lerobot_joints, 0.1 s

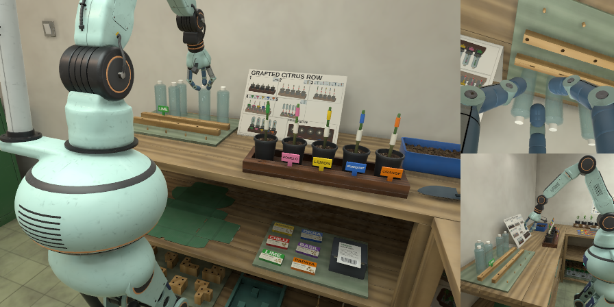R joints 0 17 113 0 22 -78, 528 -3 233, 38 0 -92, 21 97 9, 28, tips 0 -22 146, 19 11 146, -19 11 146. Torso joints 306. Base. Camera -596 -547 474, 86 33 -39, 36 -93 2
{"j1.pos": 0.4, "j2.pos": 16.8, "j3.pos": 113.2, "j4.pos": 0.5, "j5.pos": 22.1, "j6.pos": -77.9, "grip.pos": 20, "thumb_x.pos": 0.0, "thumb_y.pos": -21.7, "thumb_z.pos": 146.5, "index_x.pos": 19.0, "index_y.pos": 11.4, "index_z.pos": 146.1, "middle_x.pos": -18.9, "middle_y.pos": 11.3, "middle_z.pos": 146.4, "t1.pos": 305.8, "forward.pos": 0.0, "left.pos": 0.0, "turn_left.pos": 0.0}

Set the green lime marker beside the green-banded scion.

{"j1.pos": -6.3, "j2.pos": 19.4, "j3.pos": 110.9, "j4.pos": -8.9, "j5.pos": 20.3, "j6.pos": -71.5, "grip.pos": 20, "thumb_x.pos": 0.0, "thumb_y.pos": -21.3, "thumb_z.pos": 146.2, "index_x.pos": 19.2, "index_y.pos": 11.4, "index_z.pos": 146.0, "middle_x.pos": -18.9, "middle_y.pos": 11.5, "middle_z.pos": 146.3, "t1.pos": 305.8, "forward.pos": 0.0, "left.pos": 0.0, "turn_left.pos": 0.0}
